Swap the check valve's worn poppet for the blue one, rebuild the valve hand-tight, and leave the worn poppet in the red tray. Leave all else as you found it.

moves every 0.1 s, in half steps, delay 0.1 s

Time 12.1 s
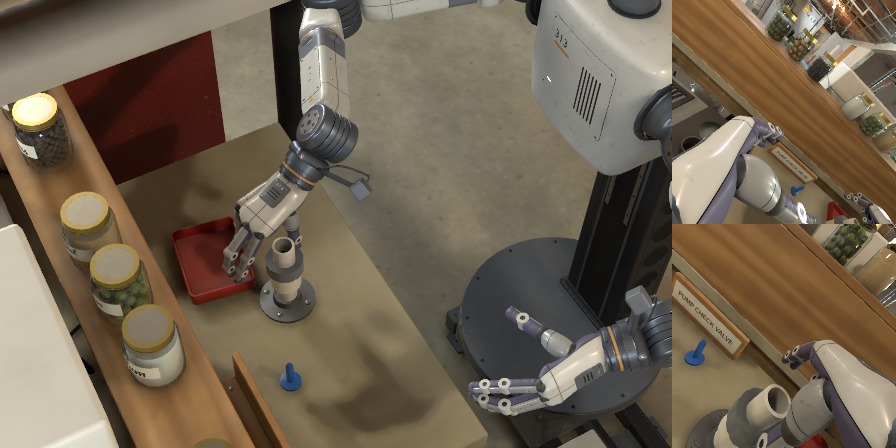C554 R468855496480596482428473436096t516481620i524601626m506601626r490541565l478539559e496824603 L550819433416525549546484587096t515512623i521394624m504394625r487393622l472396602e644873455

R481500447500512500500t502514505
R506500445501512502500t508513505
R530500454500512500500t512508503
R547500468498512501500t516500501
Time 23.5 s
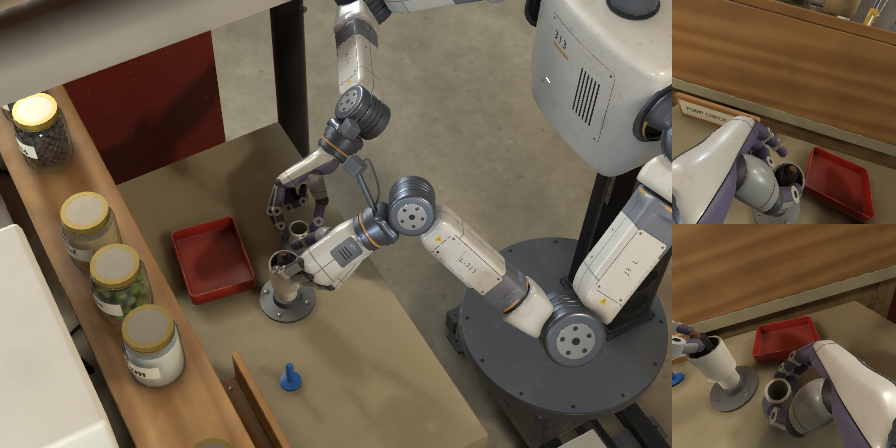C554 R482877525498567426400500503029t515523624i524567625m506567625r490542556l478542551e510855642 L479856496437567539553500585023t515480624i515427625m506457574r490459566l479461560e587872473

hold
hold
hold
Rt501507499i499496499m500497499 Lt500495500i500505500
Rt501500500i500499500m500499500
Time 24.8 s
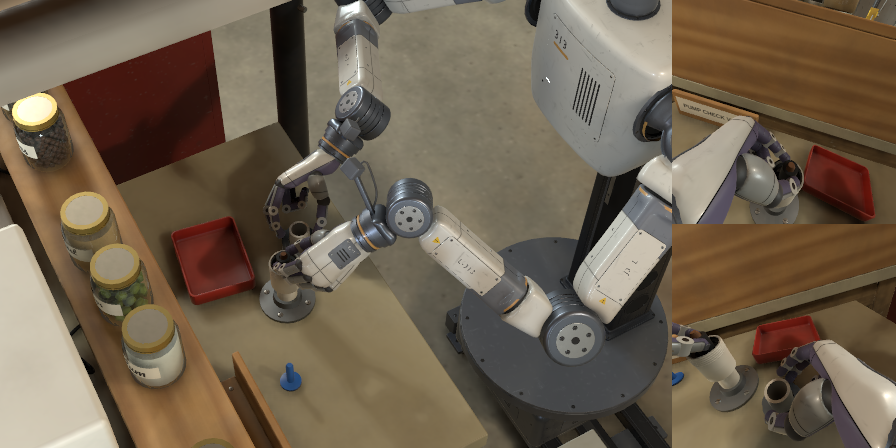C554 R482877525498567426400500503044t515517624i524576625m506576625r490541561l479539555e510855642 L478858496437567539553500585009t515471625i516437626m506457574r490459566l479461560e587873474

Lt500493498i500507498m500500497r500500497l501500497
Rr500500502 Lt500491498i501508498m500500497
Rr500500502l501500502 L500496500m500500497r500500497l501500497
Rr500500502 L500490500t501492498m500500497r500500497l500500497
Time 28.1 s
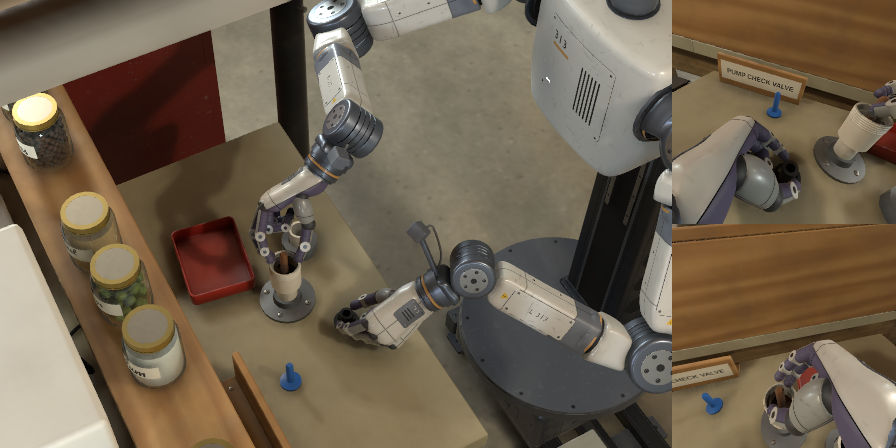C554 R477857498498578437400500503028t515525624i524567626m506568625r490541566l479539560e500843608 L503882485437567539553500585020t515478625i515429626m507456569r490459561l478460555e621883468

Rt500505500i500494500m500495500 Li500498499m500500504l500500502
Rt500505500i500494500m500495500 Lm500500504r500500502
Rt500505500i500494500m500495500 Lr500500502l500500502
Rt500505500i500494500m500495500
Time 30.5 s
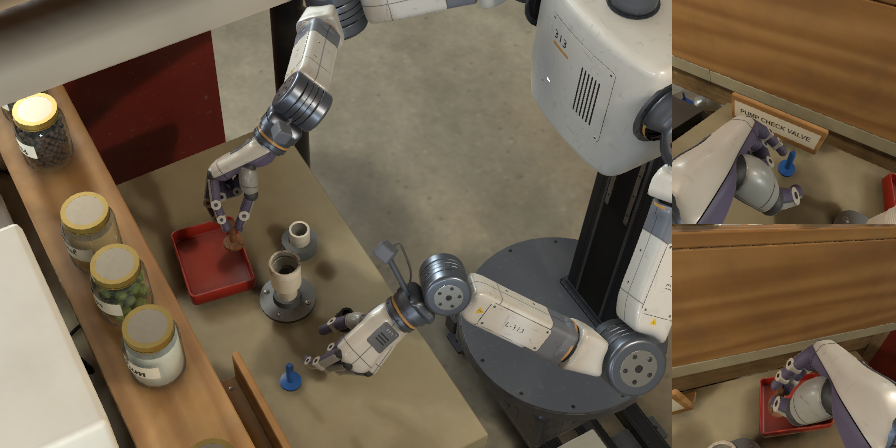C554 R455856512495582443400500509005t515535625i524554626m506556626r490542557l478541552e498838617 L490868462431566531541500591026t515482624i515425625m507456574r490460566l479461560e608875462

R473576518502504499500e508524514 L480492469498494501500
R481562513502504499500e506516508 L491494484
R488548507 L497498493
R496530502 L499498498
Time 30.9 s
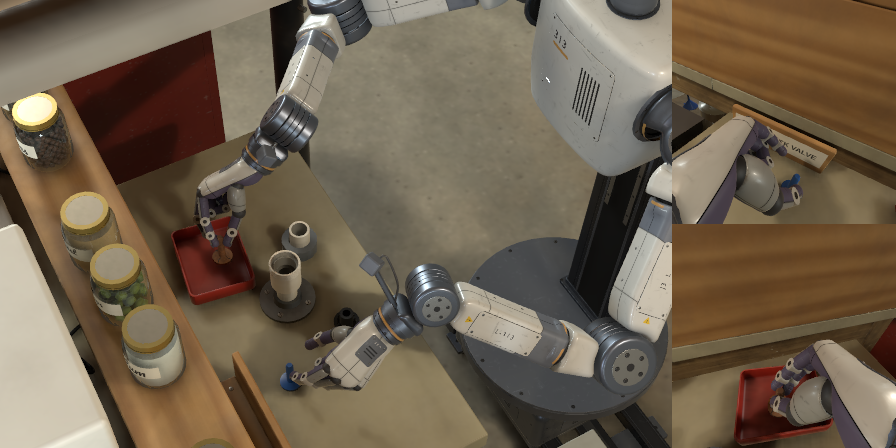C554 R450871516494583444401501512005t515535625i524554626m506556626r490542557l478541552e500844620 L486866456430566528538500593026t515482624i515425625m507456574r490460566l479461560e604873461

R500518500
R500510500
hold
hold
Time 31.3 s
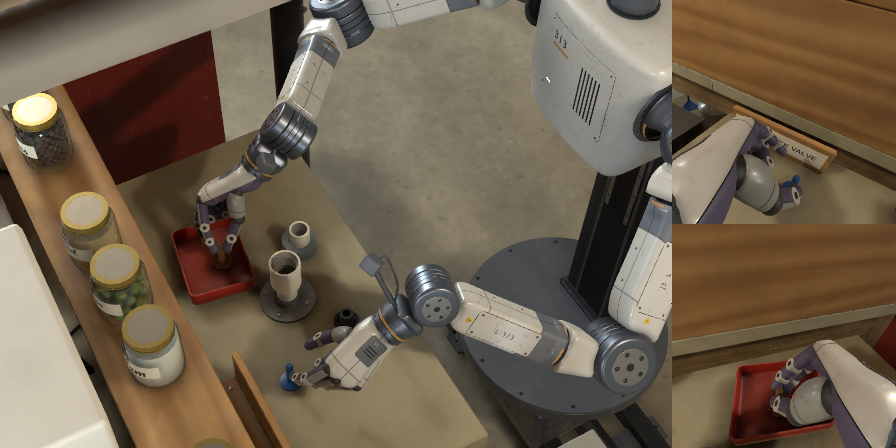C554 R450874516494583444401500512005t515535625i524554626m506556626r490542557l478541552e501846620 L486866456430566528537500593026t515482624i515425625m507456574r490460566l479461560e604873461

hold
R500502500500498500500t500504499i500498500m500498499 L495510502t500495500i500504500
R500500500500496500500t499500500i500499500m500500501 L489520505
R499496503t500498500i500502500m500502500 L482534508502498499500t500495500i500504500
R499490503t500496500i500504500m500504500 L478542510t500496500i500504500
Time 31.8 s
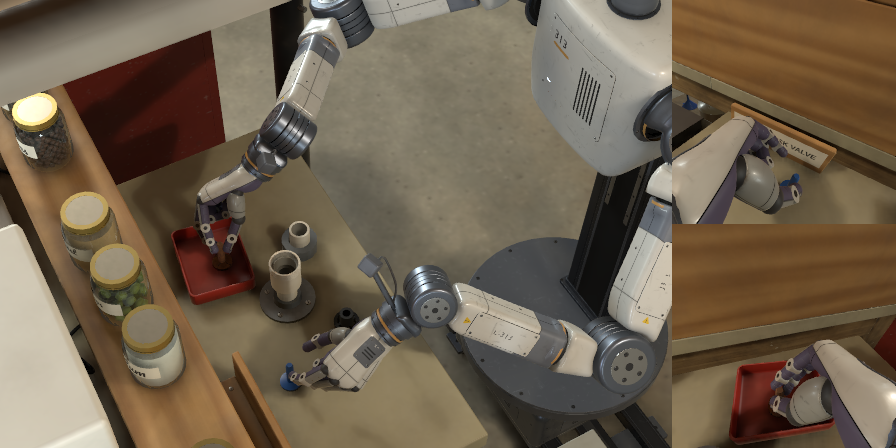C554 R450874516494583444401500510006t515535625i524554626m506557626r490542557l478541552e501846620 L485868457430565528538500593021t515478624i515428625m507456574r490460566l479461560e603873462

R503480503t500490499i500513500m500510499r500500502l500500502 L480538509500500500500t500496500i500504500
R510472507498500501500t500480499i500519499m500521499l500499504 L487526506t500496500i500504500
R524470515496498500500t500476499i499523499m500526499r500498506 L495512502t500495500i500504500
R542474521492496501500i500521500m500519500l500500503 Lt500495500i500504500
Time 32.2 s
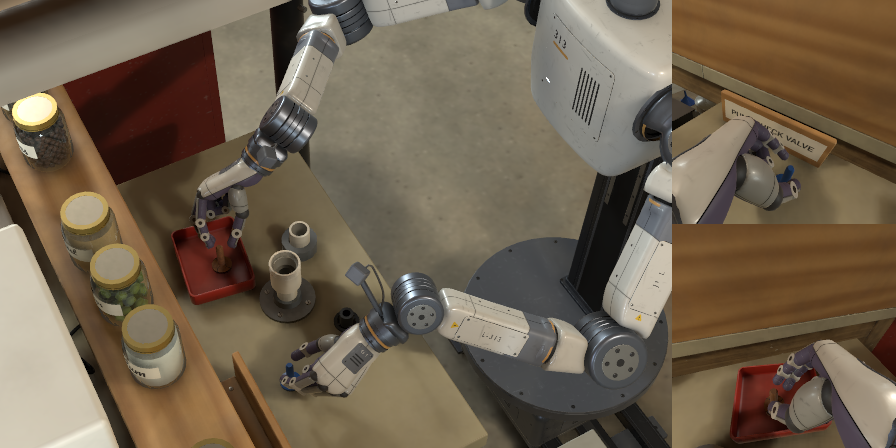C554 R451871517495583444401500510027t515525625i524566626m506567626r490542559l478540554e500844621 L481875458430566528537500593014t515474625i515432625m507456574r490460566l479461560e602875466

R561486530487496501500t500491500i500513500r500500503l501500502e512508556 Lt500495500i500504500
R576494534483496501500r500500502e518514566 L500500500t500496500i500504500
R586502536480494500500r500500502l500500502e525518572 Lt500495500i500504500
R588504536480494500500e528520568 Lt499495500i500504500
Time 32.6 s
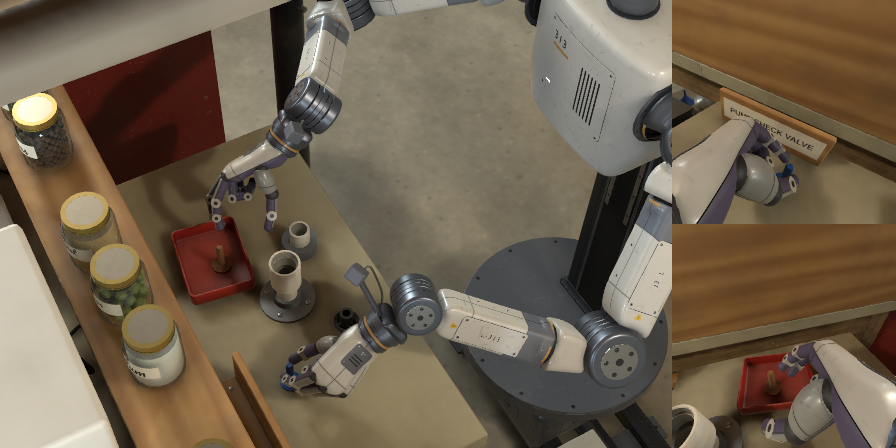C554 R462867522495577437400500508064t515507624i524586626m506586626r490541564l479540557e503846632 L481875458430566528537500593006t515468625i516437625m507456574r490460566l479461560e601876466

R576506534483496501500r500500502l500500501e529516560 Lt499495500i500504500
R562506527487496501500 Lt500495500i501504500
R545504517491496500500 Lt500497499i500502499
R528502509493498499500l501499501 Lt501493497i501506497m500500498r500499498l500500498
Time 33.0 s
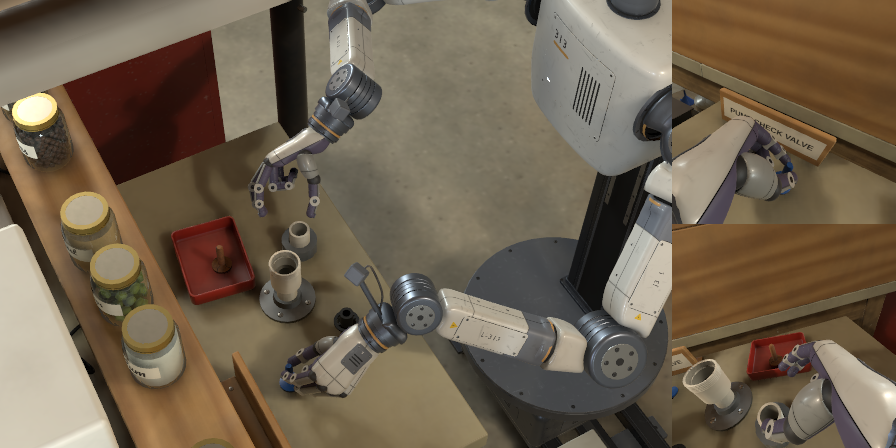C554 R479867529496569428400500505064t515507624i524586625m506586626r490540566l478540559e509850645 L481875458430565528537500593001t515464625i516440626m507456574r490460566l479461560e601875466

R513500505 L500496500i501507497m500500497r500500497
L500488500t501492497i501508498l501500497
L500472504i501507499m500500497r500500497
L499460512t501493498m500500497r500500497l501499497e487486490
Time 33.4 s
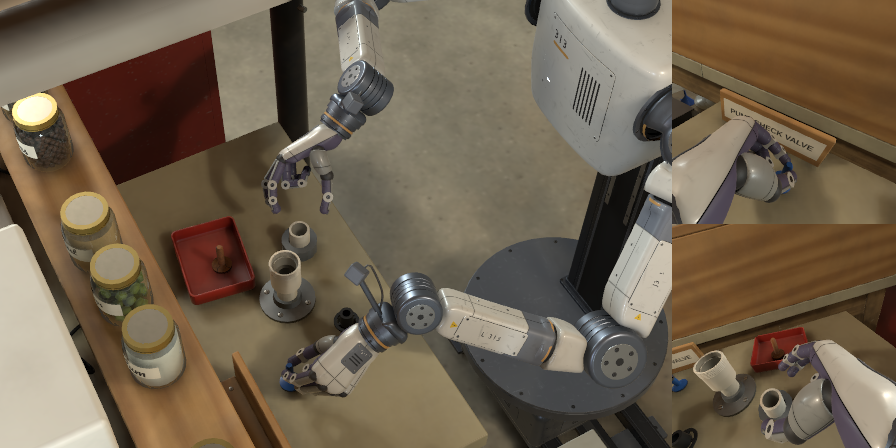C554 R483867530497567426400500504064t515507624i524586625m506586626r490540566l479539560e510851647 L481874458430566528537500593000t515463624i516441625m507456571r490460563l479461557e601875466

L498446525500502500500i501507498m500500497
L496436537500504500500m500500497r500500497l500500498
L496426550500504500500m500500497l500500498
L495424559500504500500
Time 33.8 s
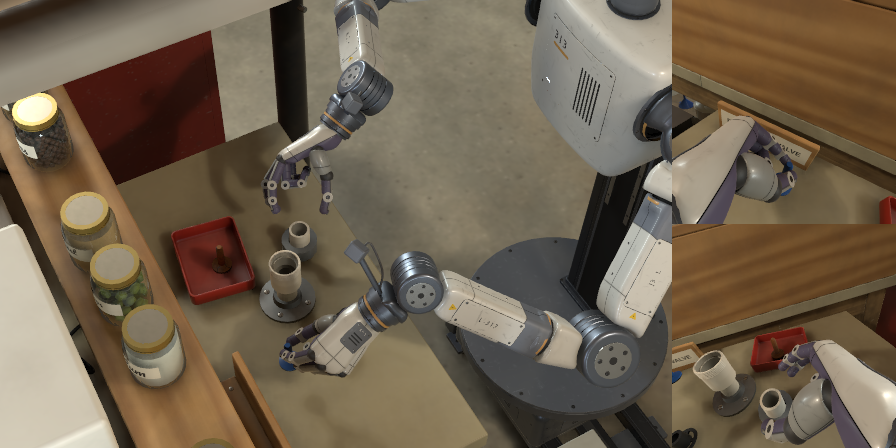C554 R483868530497567426400500504064t515507624i524586625m506586626r490540566l479539560e510851647 L480864463430565529538500592000t515463624i516441625m507456568r491460560l479460555e597872465

L495426568500506500500m500500498r499499499l500499499
L494436570500506500500e455476511
L495456577500506500500
L494474579r500499499l500499499
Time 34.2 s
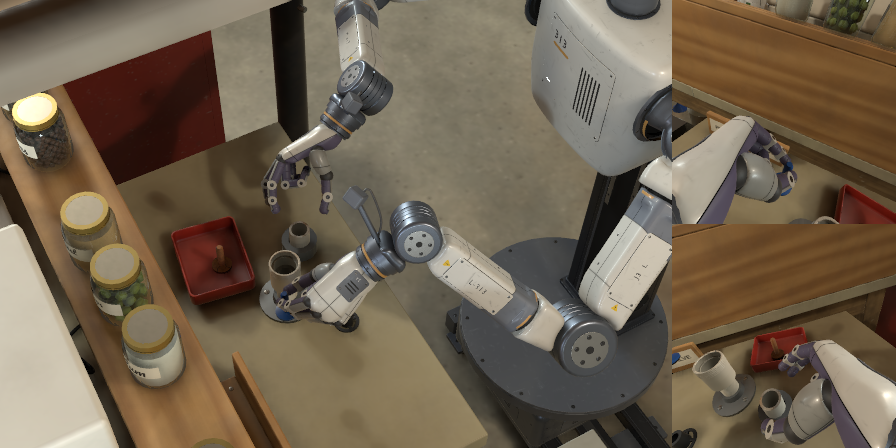C554 R483868530497567426400500504064t515507624i524586625m506586626r490540566l479539560e510851647 L480849477431565531541500591000t515463624i516441625m507456565r490459559l479460553e588868467

L495492577500504500500e473496523
L495504568500504500500e484488503
L497508547500504500500e492488497
L500506529
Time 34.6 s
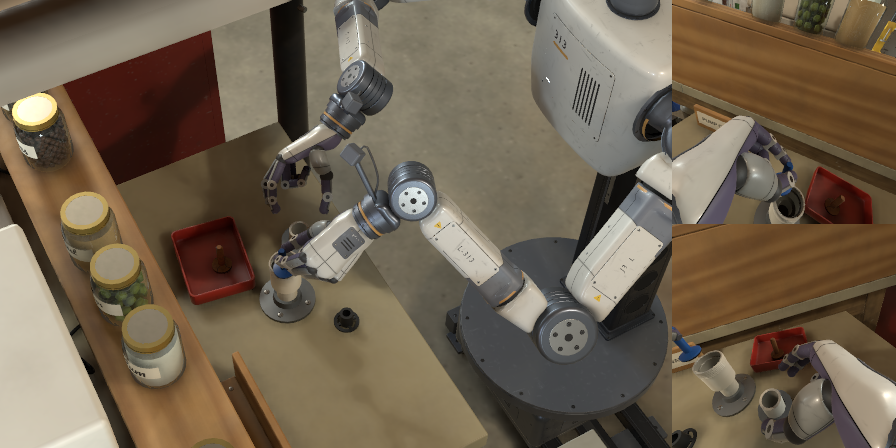C554 R483868530497567426400500504064t515507624i524586625m506586626r490540566l479539560e510851647 L479846493432565533544500590000t515463624i516441625m507456565r490459558l478459552e582866471

L500504515
hold
hold
hold
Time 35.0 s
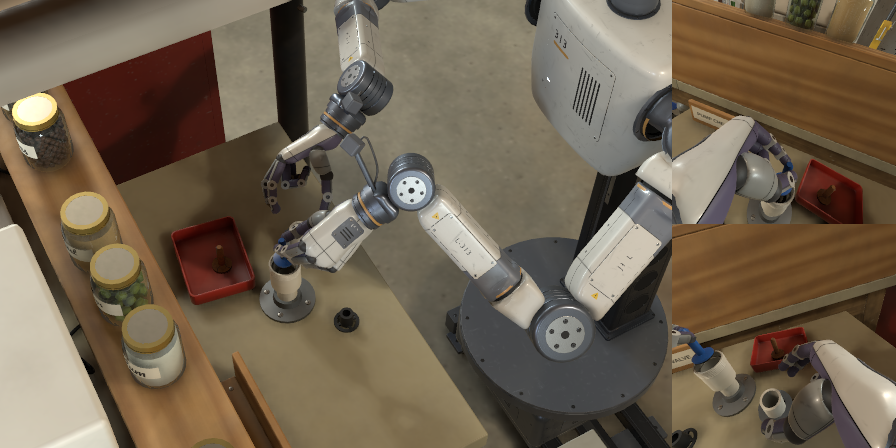C554 R483868530497567426400500504064t515507624i524586625m506586626r490540566l479539560e510850647 L478847497432565534545500589000t515463624i516441625m507456565r490459558l478459552e582866472

L501506502497500499500
L502512504494500501500
L502520504
L501524502
L500532500
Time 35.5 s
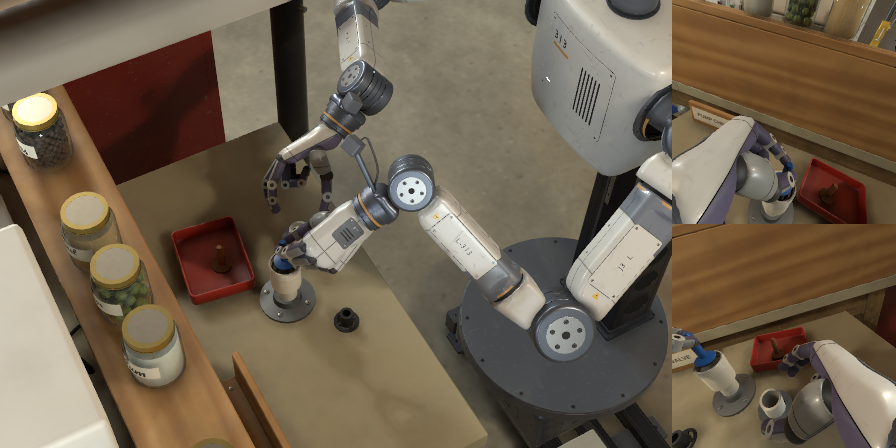C554 R483868530497567426400500504064t515507624i524586625m506586626r490540566l479539560e510850647 L479849497432566532545503589000t515463624i516441625m507456565r490459558l478459552e583867472

L500536500
L500530500
L500518500
L500508500
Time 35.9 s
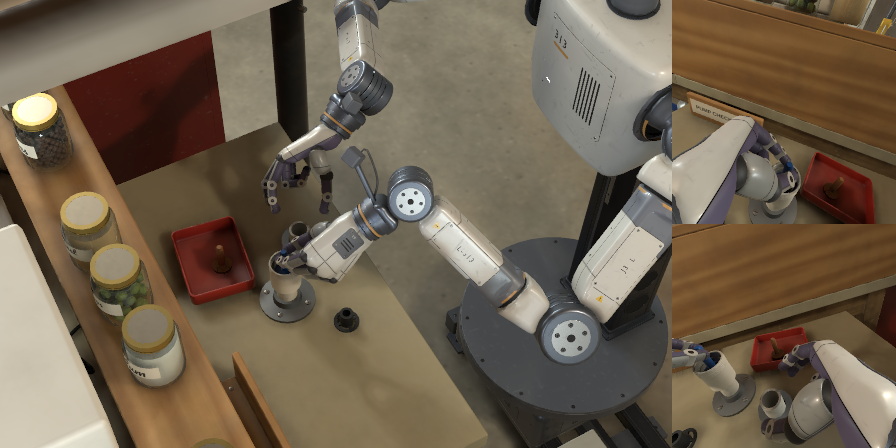C554 R483868530497567426400500504064t515507624i524586625m506586626r490540566l479539560e510850647 L479856497432566532545503589000t515463624i516441625m507456565r490459558l478459552e585870473

hold
hold
L500502500500498500500t500496499i500504499
L500500500500496500500t499500500i500501500
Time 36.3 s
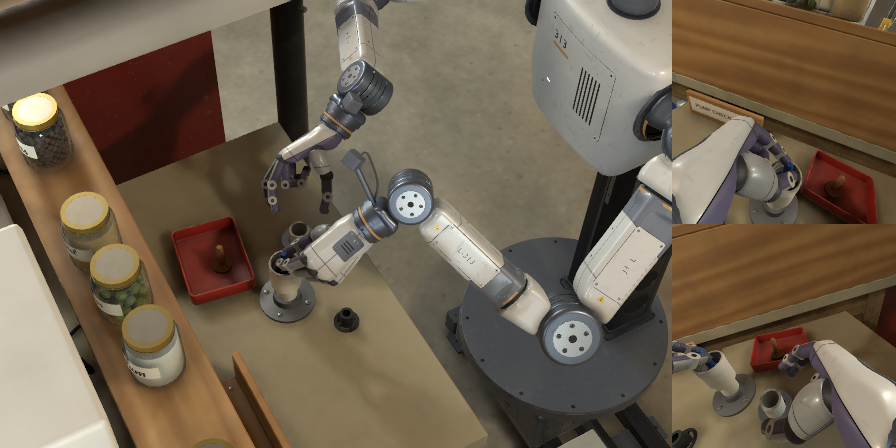C554 R483868530497567426400500504064t515507624i524586625m506586626r490540566l479539560e510850647 L479857497432566532545503589000t515463624i516441625m507456565r490459558l478459552e586871473

L501494502t500502500i500498500
L502488499t500504500i499496500
L507480497t500511500i499489500m500500502r500500502l500500502e497490488
L514478492t500521500i499479500m500499504r500502503l500501504
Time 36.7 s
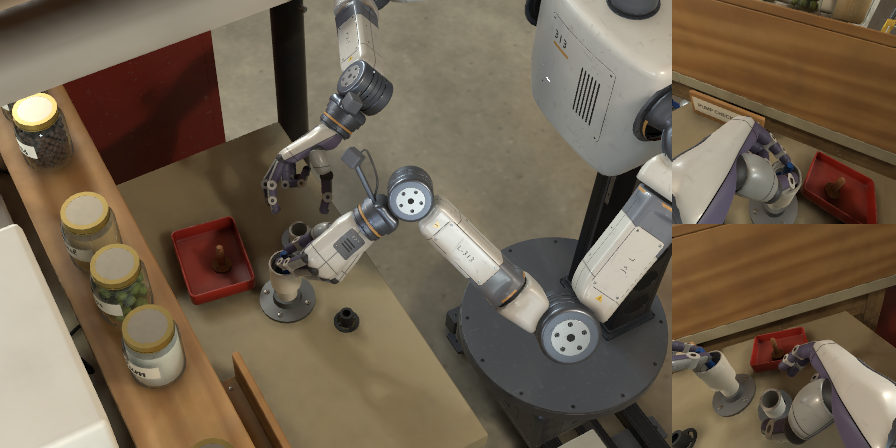C554 R483868530497567426400500504064t515507624i524586625m506586626r490540566l479539560e510850647 L479856497432566531543503590003t515466624i516439625m507456565r490459558l478459552e585871473

L527488486500502500500i500483500m499500504r500501506
L539504480499504498500i500490500m499500506l501502505
L555528471501506497500r500500504
L563546465502508499500m500501504
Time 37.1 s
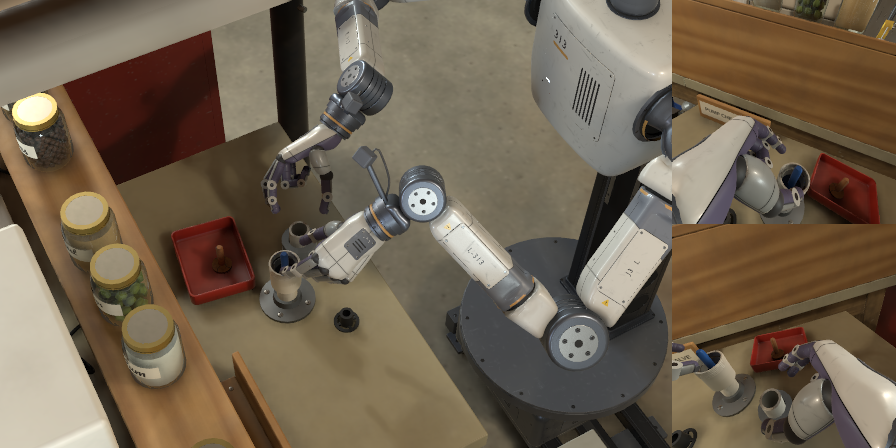C554 R483868530498567426400500504064t515507624i524586625m506586626r490540566l479539560e510851647 L484854495432566532544503590032t515485624i515420626m506456570r490460563l478460557e589870469

L569558463504508498500r500500502l500500501
L571560462503508497500l500500501e603516461
L564554467501508497500m500500501
L553544472502506499500
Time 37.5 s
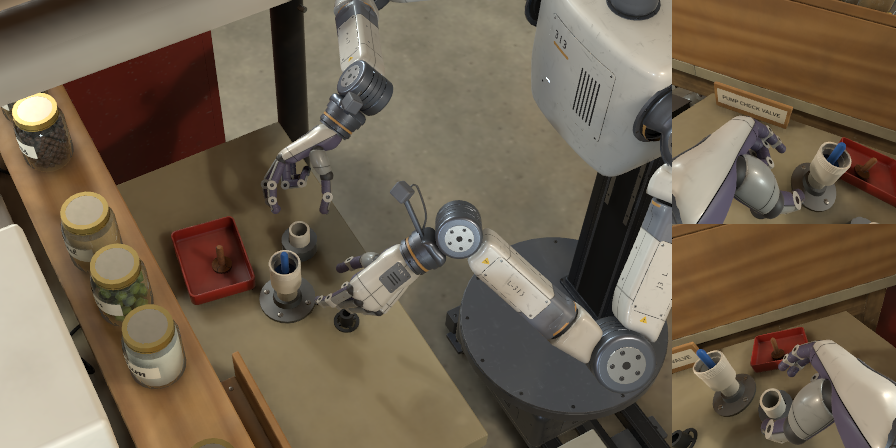C554 R483867530498567426400500504064t515507624i524586625m506586626r490540566l479539560e510851647 L498864487435567536549501587034t515487624i515419626m506457574r490460566l479461559e608875462

L536532482502504499500
L523522488
L511510495500502500500
hold
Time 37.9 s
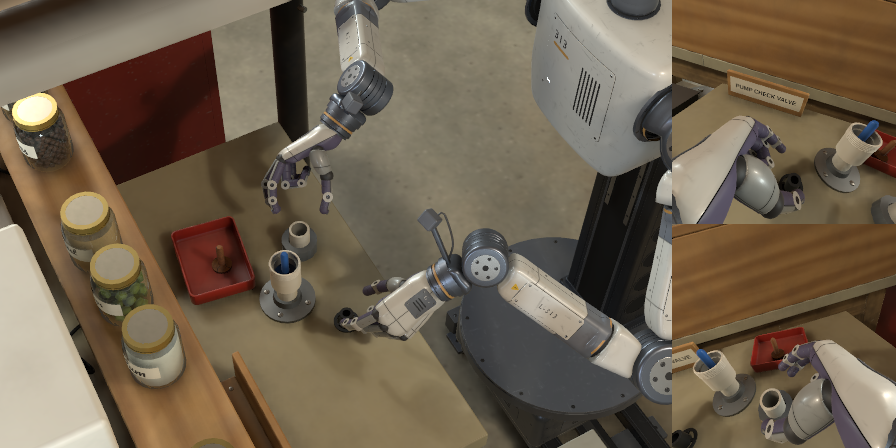C554 R483868530497567426400500504064t515507624i524586625m506586626r490540566l479539560e510851647 L507872483437567539552500585034t515487624i515419626m506456574r490460566l479461560e621876459

hold
hold
L495510502t500495500i500505500
L489522505
L483536510499500498500t500495500i500506500
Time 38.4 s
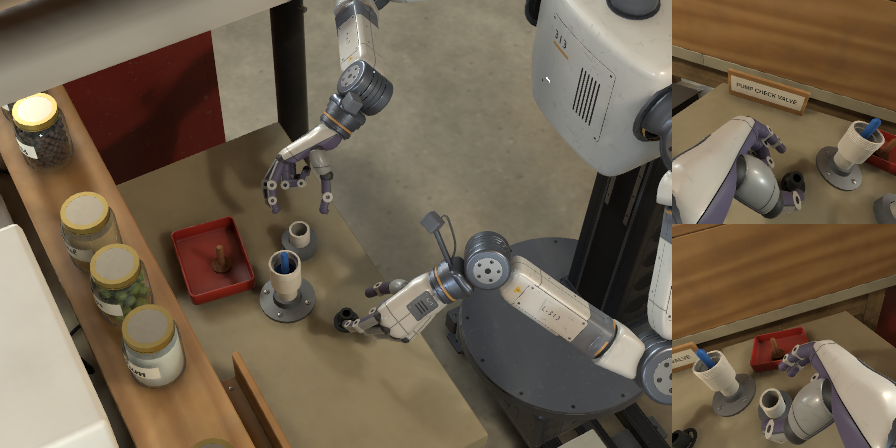C554 R483868530497567426400500504064t515507624i524586625m506586626r490540566l479539560e510851647 L507873483437567539553500585033t515486624i515420626m506456574r490460566l479461560e622876459

L480542513t500496500i500507500
L481536513t500496500i500506500
L488524507t500496500i500507500
L495512504t500496500i500507500
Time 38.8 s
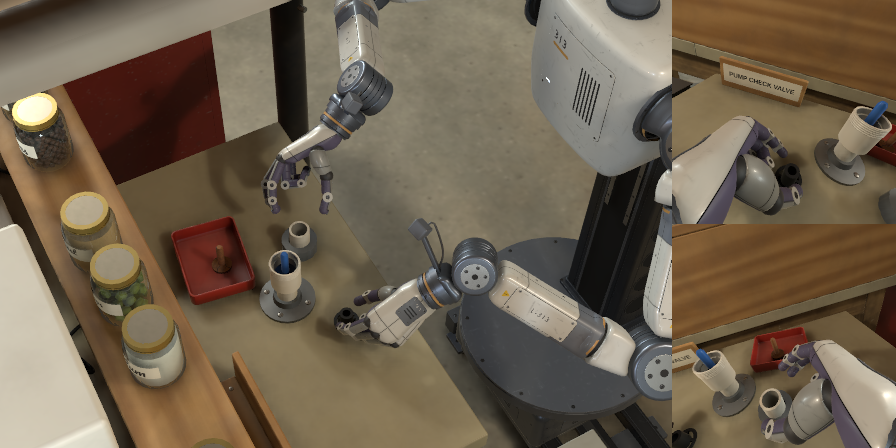C554 R483868530497567426400500504064t515507624i524586625m506586626r490540566l479539560e510851647 L503880485437567539553500585023t515480624i515428626m506456574r490460566l479461560e620879462

L498506501t500496500i500507500
Lt500496500i501507500
L500500500t500495500i501507500
Lt500495500i501507500
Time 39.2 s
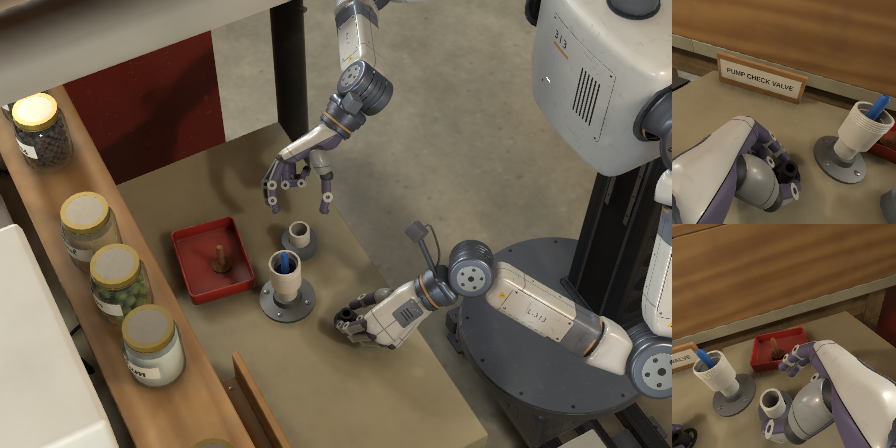C554 R483868530497567426400500504064t515507624i524586625m506586626r490540566l479539560e510851647 L502882486437567539553500585014t515476624i515436626m506456574r490460566l479461560e620880463

Lt500495500i501507500
Lt500497499i500505498m500500499
Lt500492498i501509497m500500497r500500497l500500498
Ll501500497
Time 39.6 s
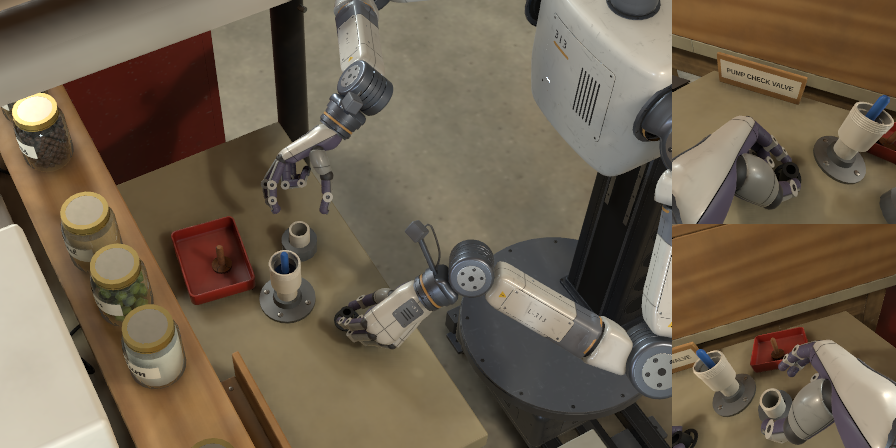C554 R483868530497567426400500504064t515507624i524586625m506586626r490540566l479539560e510851647 L503882486437567539553500585010t515474625i516440627m506456574r490460566l479461560e620880463

Lt501489498i502509498m500500497r500500497
L500494500i501509497m500500497r500500497l501499497
L500486500e496492491
L496472502t501493499i501508498m500500497r500500497l500500498
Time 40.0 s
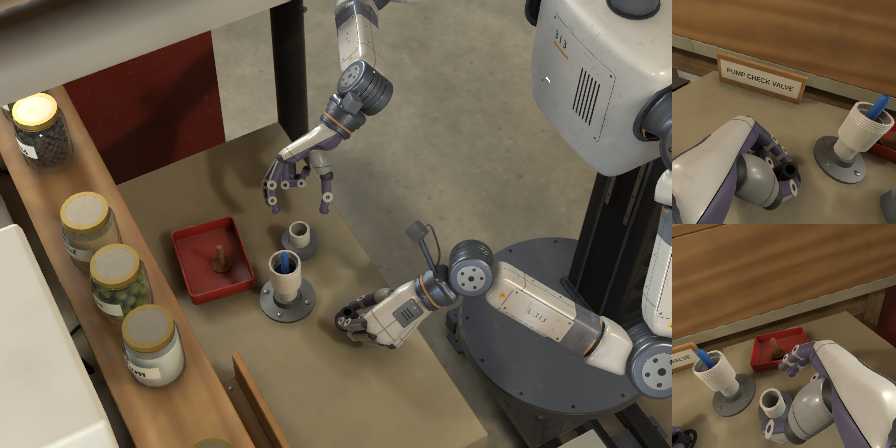C554 R483868530497567426400500504064t515507624i524586625m506586626r490540566l479539560e510851647 L503882486437567539553500585009t515473625i516441626m506456570r490460562l479461556e620880463

L493458503t501494498i501506498m500500497r500499498l500499498
L485438506m500500498l500499499
L478424510t500493498
L471410513r499499501l500500501e430470494
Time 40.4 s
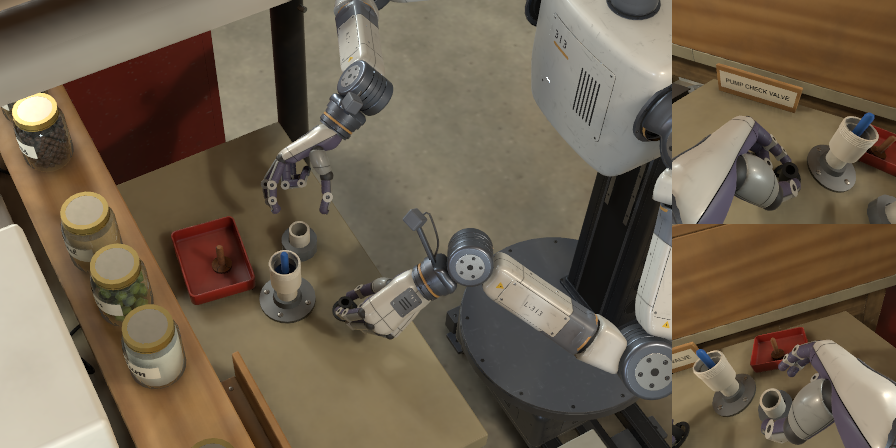C554 R483868530497567426400500504064t515507624i524586625m506586626r490540566l479539560e510851647 L501873486437567539552500585010t515474624i516441626m506456567r490459559l479459554e615877462

L465406515e421462495
L462406517e419458499
L461412520
L455436522
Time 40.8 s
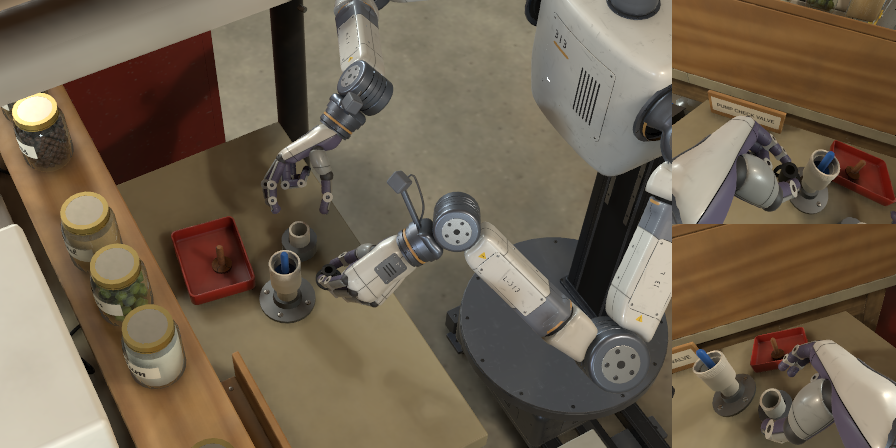C554 R483868530497567426400500504064t515507624i524586625m506586626r490540566l479539560e510850647 L494854489437567539553500585010t515474624i516441626m506456567r490459560l478459555e599870461

L450460524
L447488523
L452508521
L463516516
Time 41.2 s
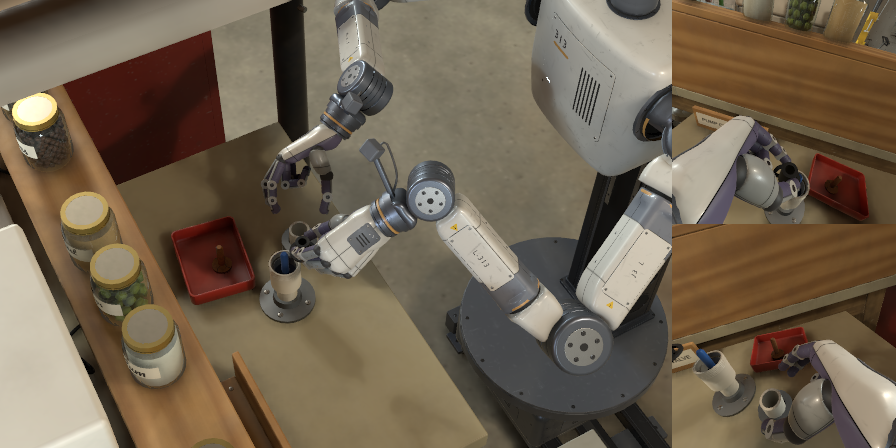C554 R483868530497567426400500504064t515507624i524586625m506586626r490540566l479539560e510851647 L484844494437568539553500585010t515474624i516441626m506456567r490459560l478459555e585864465

L476514511
L487508506
hold
hold
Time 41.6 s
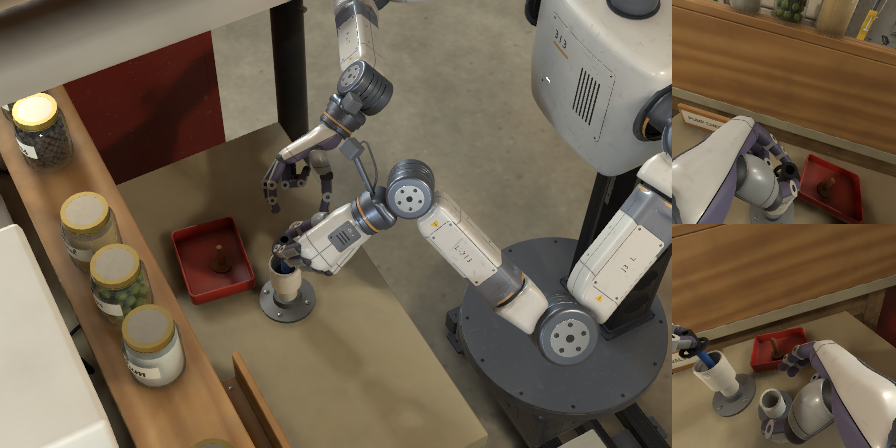C554 R483868530497567426400500504064t515507624i524586625m506586626r490540566l479539560e510851647 L478847497437567539553500585010t515474624i516441626m506456567r490459560l478459555e582864469

hold
L500506496
L498512495
L498516495
L499518498
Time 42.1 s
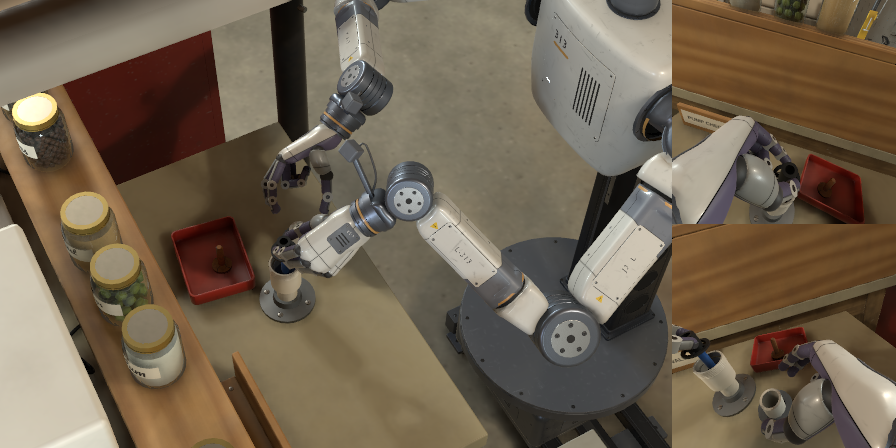C554 R483868530497567426400500504064t515507624i524586625m506586626r490540566l479539560e510851647 L478848496437567539553500585010t515474624i516441626m506456567r490459560l478459555e583865469

L500524500
L501530502e512510497
L500530500
L500528500
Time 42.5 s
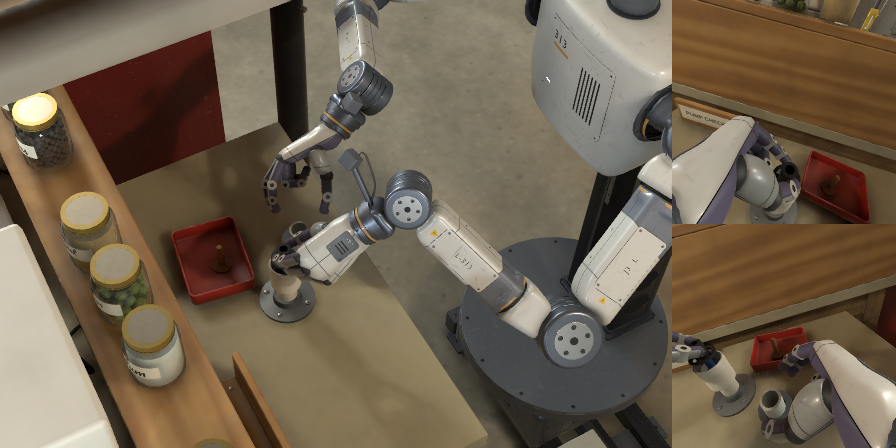C554 R483868530497567426400500504064t515507624i524586625m506586626r490540566l479539560e510851647 L478853496437567539552500585010t515474624i516441626m506456567r490459560l478459555e585867469

L500522500
L500514500
hold
L500502500
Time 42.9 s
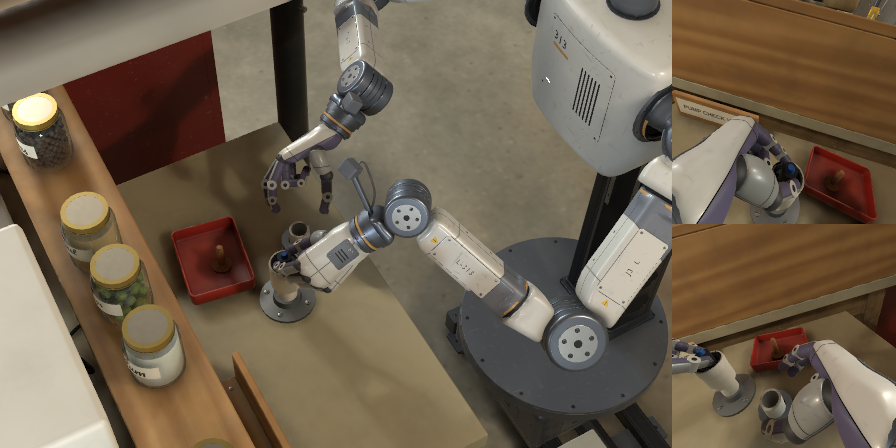C554 R483868530497567426400500504064t515507624i524586625m506586626r490540566l479539560e510851647 L478858496437567539553500585010t515474624i516441626m506456567r490459560l478459555e587869469

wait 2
R500510496t500505500i500495500m500495500 L500500500500498500500t501496499i501503499
R500522489 L500500500500496500500t499500500i500501500
R498534481500498500500t500505500i500495500m500495500 L500494500t500502500i500498500
R498540475t500504500i500495500m500495500 L502486499t500504500i499496500
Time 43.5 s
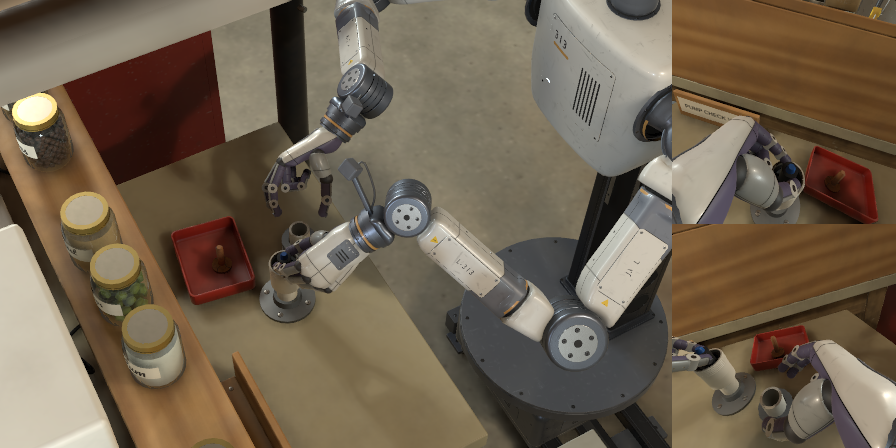C554 R483870529498567426400500504057t515510624i524582625m506583626r490540566l479539560e510852646 L478858496437567538551500586011t515474624i516440626m506456567r490459560l478459555e587869469

R499538478t500504500i500495500m500495500 L509474496t500510500i499485499m500500502r500500501l500501501
R502526484t500504500i500495500m500494500 L517466490t500513500i499482499r500500502l500500502
R501510493t500504500i500495500m500494500 L535464480t500507500m500499503l500500502
R501504497t500504500i500495500m500494500 L553466472t500501500i500494500m500500505r500500502l500500502
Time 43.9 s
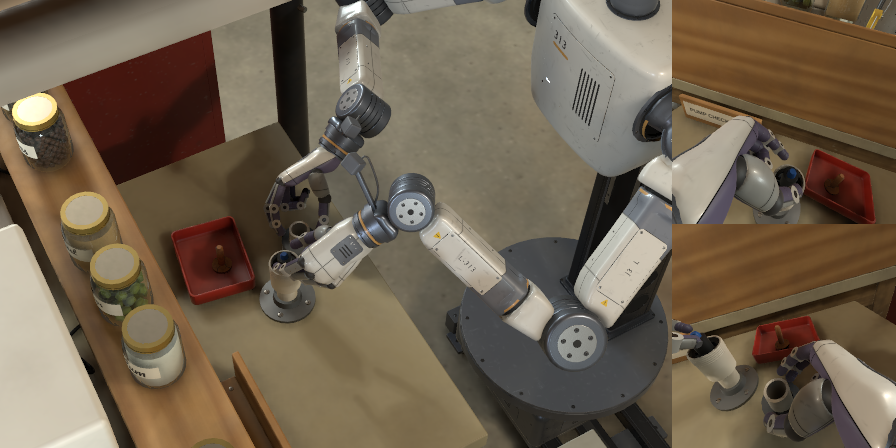C554 R482877525498567426400500503047t515515624i524577625m506577626r490540566l479539560e511856643 L480853495436567538551500586026t515483624i515428625m506456569r490459561l478460556e586868468

Rt500504500i500495500m500494500e496494500 L573472461r500500502e549496457
Rt500504500i500495500m500494500 L585478454500502500500m500501503r500500502e565496449
Rt500504500i500495500m500494500 L591482449r500500502l501500501
Rt500504500i500495500m500494500 L595484447m500500501
